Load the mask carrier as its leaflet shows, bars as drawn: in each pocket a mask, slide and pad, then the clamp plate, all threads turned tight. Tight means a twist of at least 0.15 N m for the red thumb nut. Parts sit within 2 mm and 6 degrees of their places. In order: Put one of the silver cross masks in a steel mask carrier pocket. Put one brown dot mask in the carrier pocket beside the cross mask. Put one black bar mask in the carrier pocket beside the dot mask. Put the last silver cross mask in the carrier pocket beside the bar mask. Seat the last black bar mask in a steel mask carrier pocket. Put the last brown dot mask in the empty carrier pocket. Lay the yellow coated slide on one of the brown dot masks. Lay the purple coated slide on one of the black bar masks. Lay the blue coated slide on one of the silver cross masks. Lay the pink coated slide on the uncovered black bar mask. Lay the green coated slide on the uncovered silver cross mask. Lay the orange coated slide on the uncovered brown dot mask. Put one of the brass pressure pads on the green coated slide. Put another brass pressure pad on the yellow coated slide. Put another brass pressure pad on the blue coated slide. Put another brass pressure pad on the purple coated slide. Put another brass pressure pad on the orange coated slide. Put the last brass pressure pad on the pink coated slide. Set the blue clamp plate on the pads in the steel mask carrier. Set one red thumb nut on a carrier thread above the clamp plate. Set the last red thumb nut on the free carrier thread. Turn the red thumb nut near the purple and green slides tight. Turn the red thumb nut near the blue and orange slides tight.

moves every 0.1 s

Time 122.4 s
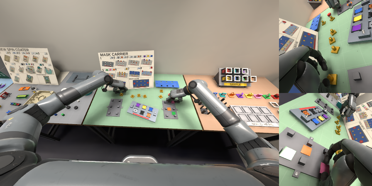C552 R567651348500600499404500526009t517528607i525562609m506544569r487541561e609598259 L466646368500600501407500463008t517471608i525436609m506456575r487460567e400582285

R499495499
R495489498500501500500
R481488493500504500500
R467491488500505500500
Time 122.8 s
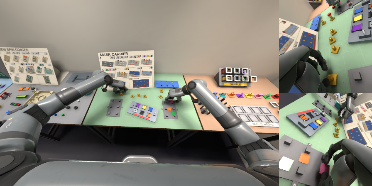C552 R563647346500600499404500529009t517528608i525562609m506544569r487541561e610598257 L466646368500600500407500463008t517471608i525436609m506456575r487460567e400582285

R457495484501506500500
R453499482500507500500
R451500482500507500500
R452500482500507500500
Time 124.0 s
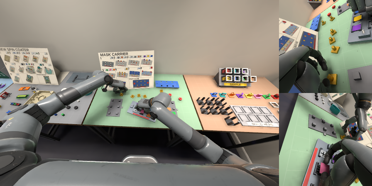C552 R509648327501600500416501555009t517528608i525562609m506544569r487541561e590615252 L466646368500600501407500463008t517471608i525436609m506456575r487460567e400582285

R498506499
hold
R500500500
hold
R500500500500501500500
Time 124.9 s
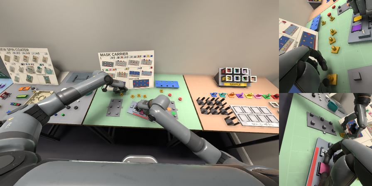C552 R508650326500600500420501560009t517528608i525562609m506544569r487541561e588616249 L466646368500600500407500463008t517471608i525436609m506456575r487460567e400582285

R500504500
R500504500
hold
R500501500
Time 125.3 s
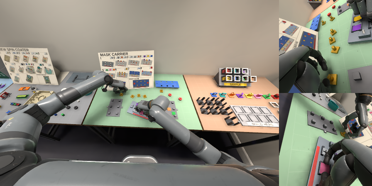C552 R508651326500600500420501560009t517528608i525562609m506544569r487541561e588616249 L466646368500600500407500463008t517471608i525436609m506456575r487460567e400582285

Rt500503498m500500499
hold
hold
Rt500501499i500499499
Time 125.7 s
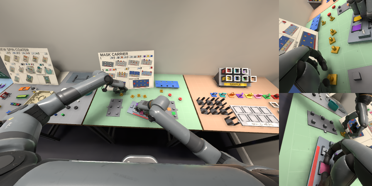C552 R508651326500600500420500560008t517528607i525562609m506544568r487541561e588616249 L466646368500600500407500463008t517471608i525436609m506456575r487460567e400582285

Rt500499500i500499500m500500501
R500499500i500501500
Rt500498500i500502500
Rt500497501i500503500
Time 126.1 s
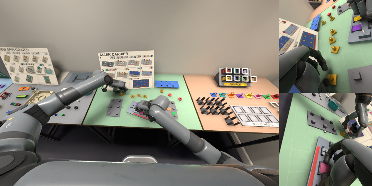C552 R508651326500600500420501560011t517527607i525564609m506544569r487541561e588616249 L466646368500600500407500463008t517471608i525436609m506456575r487460567e400582285

Rt500496500i500503500
Ri500503500
Rt500499500i500503500m500500503r500499503
R500499500m500500504r500499504
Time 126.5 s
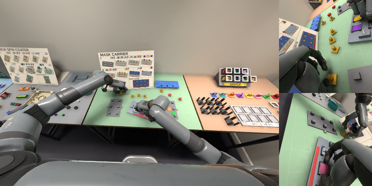C552 R508651326500600500420501560016t517524608i526567609m506544570r487541562e588616249 L466646368500600500407500463008t517471608i526436609m506456575r487460567e400582285

R501493500m500500505r500499505
R504487500500499500500
R515485500500496500500m500500502r500500502
R528486500500494500500m500500501
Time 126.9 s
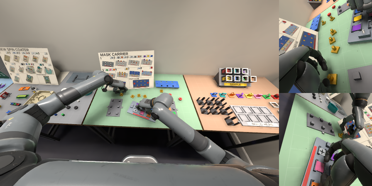C552 R513646326501600500418500557016t517524608i526568609m506544574r487540566e591614250 L466646368500600500407500463008t517471608i525436609m506456575r487460567e400582285

R540491499500492500500
R547497499500491500500
R549499500499492500500e530481487
R550500500499492500500e526481488
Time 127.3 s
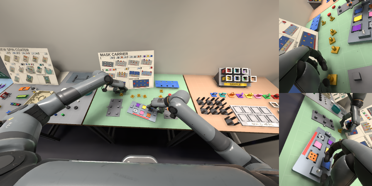C552 R530644326500600500412500548016t517524608i526568609m506544574r487540566e604607245 L466646368500600500407500463008t517471608i525436609m506456575r487460567e400582285

R549500500500491500500
R549501500500491500500
R548501500499492500500
R545503500499492500500
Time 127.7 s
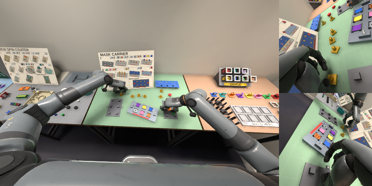C552 R554644326500600500406500534016t517524608i526568609m506544574r487540566e614597240 L466646368500600500407500463008t517471608i525436609m506456575r487460567e400582285

R537507501500493500500
R527511500500495500500
R515512500500497499500
R506511500500498499500
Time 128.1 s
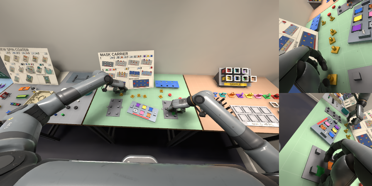C552 R565649326500600500404500527016t517524608i526568609m506544574r487540566e617594239 L466646368500600500407500463008t517471608i525436609m506456575r487460567e400582285

R501506500
R500502500
hold
hold
R500503500499500500500
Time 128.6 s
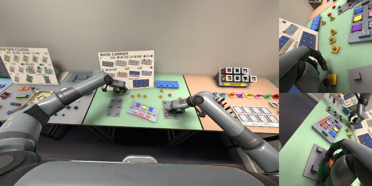C552 R565650326500600500404500527016t517524608i526568609m506544574r487540566e617594239 L466646368500600500407500463008t517471608i525436609m506456575r487460567e400582285

R500506500
R499507500
R500507500t501503500i500497500
R500505500t500505500i499495500
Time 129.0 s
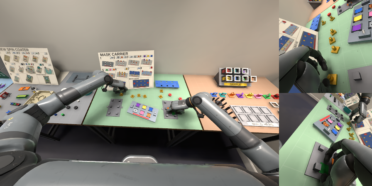C552 R565653326500600499404501527014t517525608i526567609m506544575r487540566e616595239 L466646368500600500407500463008t517471608i525436609m506456575r487460567e400582285

R500503500
Ri500495500
Rt500502500i499495500
Rt500498499i500499499
Rt501501499i500497498m500500498r500500499
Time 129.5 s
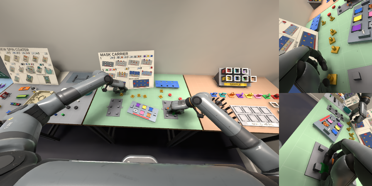C552 R565653326500600499404500527009t517528608i525563610m506544575r487540566e616595240 L466646368500600501407500463008t517471608i525436609m506456575r487460567e400582285

Rt501504498i500495497m500500497r500500497
hold
Rt500506498i499494498m500500497r500500497
Rm500500497r500500497
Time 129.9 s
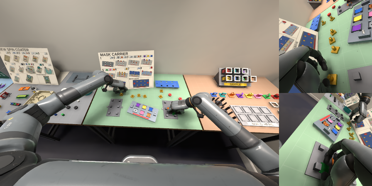C552 R565653326500600499404501527009t517528607i525563609m506544571r487540563e616595240 L466646368500600501407500463008t517471608i526436609m506456575r487460567e400582285

Rm500500497
Rm500500497r500500497
R500501499
R499495499m500500497r500501497
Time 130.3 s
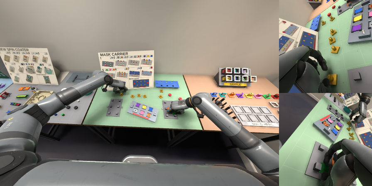C552 R565653326500600499404501527009t517528607i525563609m506544567r487540560e616595239 L466646368500600500407500463008t517471608i525436609m506456575r487460567e400582285

R497487500501501500500
R487480501502503500500t501505498m500500497r500501498
R475477501502504500500
R462483502502505499500e491510506
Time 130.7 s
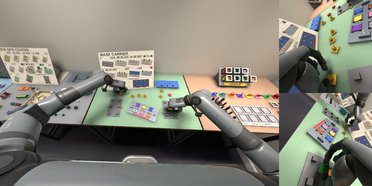C552 R557645327501600502405500531009t517528608i525563609m506544564r487541557e616595240 L466646368500600500407500463008t517471608i525436609m506456575r487460567e400582285

R453492503502506499500m500501499r500501499
R449498503503506500500
R449499503503506500500
R449500503503506500500
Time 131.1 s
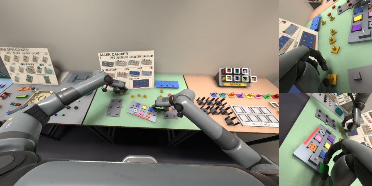C552 R535644328502600505408500540010t517528608i525563609m506545564r486542557e608603245 L466646368500600500407500463008t517471608i525436609m506456575r487460567e400582285

R450500503503506499500
R450500502503506499500
R450500503503506500500e465521512
R451500503503506500500
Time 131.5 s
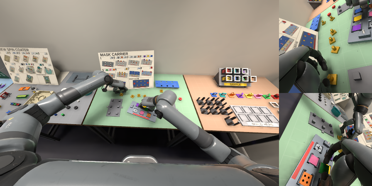C552 R513644330504600509413499549010t517528608i525563609m506545564r486542557e595612252 L466646368500600500407500463008t517471608i525436609m506456575r487460567e400582285

R454501502503506500500
R462504502503505499500
R470508502502504500500
R483510501
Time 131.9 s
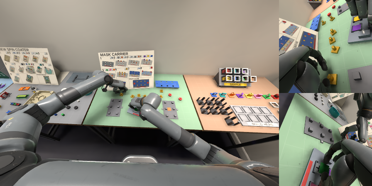C552 R497647331505599511416498554010t517528608i525563609m506545564r486542557e582617256 L466646368500600500407500463008t517471608i525436609m506456575r487460567e400582285

R494511500501501500500
R499507499
R500503499
hold
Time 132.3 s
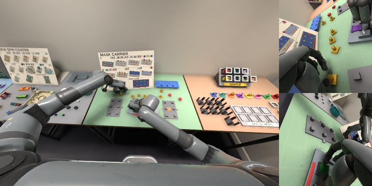C552 R496649331505599512416498555010t517528608i525563609m506545564r486542557e580617255 L466646368500600501407500463008t517471608i525436609m506456575r487460567e400582285

hold
R501500501500498500500
R501500502500497499500
R501502501501498499500
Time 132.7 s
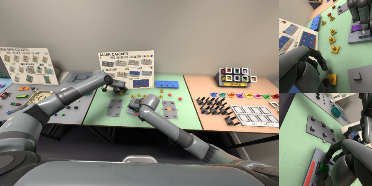C552 R496649331506599512415498553010t517528608i525563609m506545564r486542557e580617256 L466646368500600500407500463008t517471608i525436609m506456575r487460567e400582285

R500504500
R500503500
R500502500
R500502500
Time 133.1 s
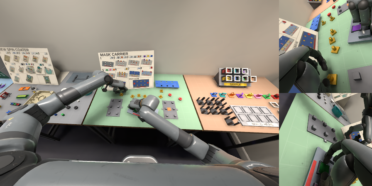C552 R496650331506599513415498552010t517528608i525563609m506545564r486542557e581617256 L466646368500600500407500463008t517471608i525436609m506456575r487460567e400582285

R500502500
hold
hold
R500500500t501503499i500497498
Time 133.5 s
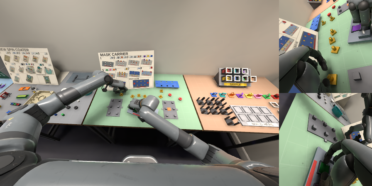C552 R496651331506599513415498552010t517528608i525563609m506545564r486542557e581617256 L466646368500600501407500463008t517471608i525436609m506456575r487460567e400582285

Rt500499500i500499500
Ri500501500
Rt500498500i500502500
Rt500497500i500503500
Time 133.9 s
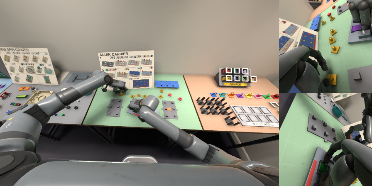C552 R496651331506599513415498552012t517526608i525564609m506545564r486542557e581617256 L466646368500600500407500463008t517471608i526436609m506456575r487460567e400582285

Ri500505500m500499505r500499504
Rm500498507r500498506
Rm500498507r500498507
R500498500m500500506r500499506
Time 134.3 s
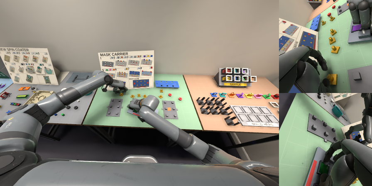C552 R496651331506599513415498552015t517524608i526568609m506543571r487540563e581617256 L466646368500600500407500463008t517471608i525436609m506456575r487460567e400582285

R501492500499502500500m500501504r500500504
R505486500499505501500m500501503
R519484501499512502500r500500501
R534487502499520502500m500500501r500500501
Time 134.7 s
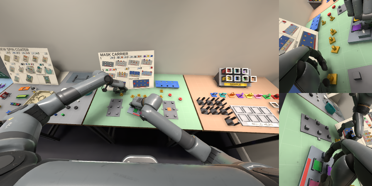C552 R500646331505599511420498560016t517524608i526568609m506544574r487540566e582617254 L466646368500600500407500463008t517471608i525436609m506456575r487460567e400582285

R545493502499524502500
R551497502498526502500
R553500503498528502500
R553500503498528502500
